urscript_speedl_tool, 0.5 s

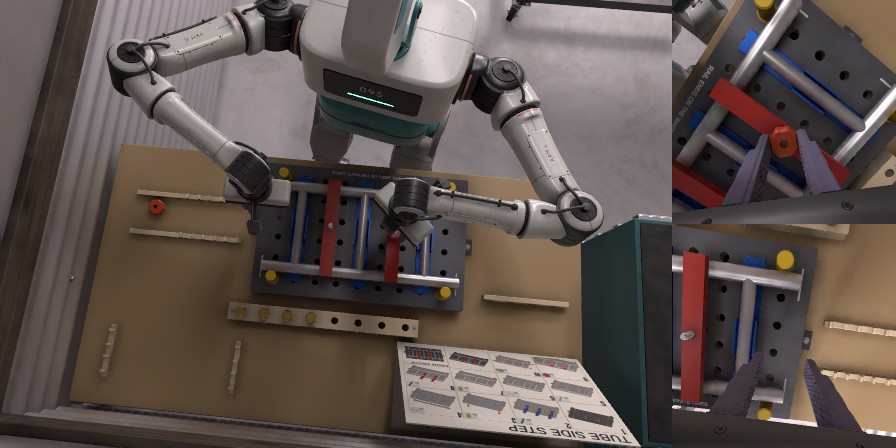R -161 1160 319, 0 100 0, -99 0 10, 55. L 130 1183 278, 0 100 0, 64 0 -77, 35. Base. Camera 2110, -1 97 24, 100 1 0

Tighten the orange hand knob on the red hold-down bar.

speedl(in_tool([0.000, 0.000, 0.000, 0.00, 0.00, 0.00]), a=5) # right
rq_move(146) # right
speedl(in_tool([0.000, 0.000, 0.001, 0.00, 0.00, 2.12]), a=5) # left
rq_move(255) # left
set_base([0.000, 0.000, 0.000])
